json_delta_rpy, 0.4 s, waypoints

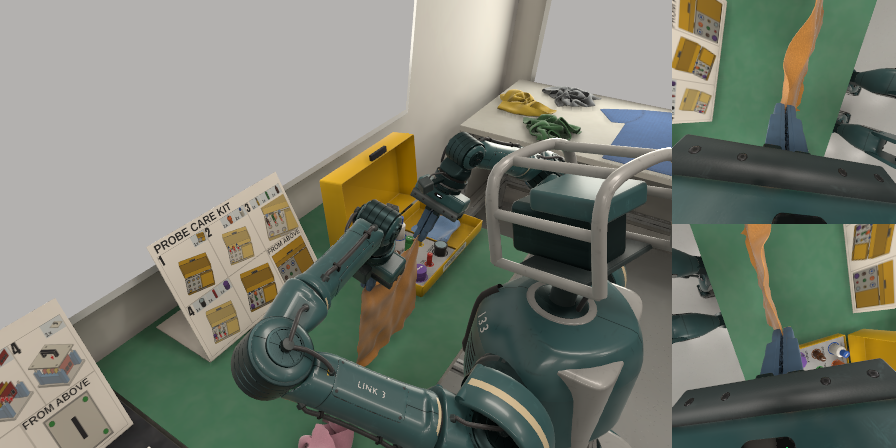R 363 -185 1077, 24 27 -93, 97 -1 25, 2. L 364 23 1080, 25 -30 -92, -97 -2 -25, 2. Base. Camera -57 705 1753, 49 -67 -56, -81 -59 0

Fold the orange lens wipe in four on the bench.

{"right": {"position": {"x": 0.1, "y": 0.2, "z": 0.1}, "grip": 0.00}, "left": {"position": {"x": 0.1, "y": 0.1, "z": 0.0}, "rotation": {"roll": 0.0, "pitch": 0.0, "yaw": 0.1}, "grip": 0.00}, "base": {"forward": -0.1, "left": -0.1, "turn_left": 0.0}}
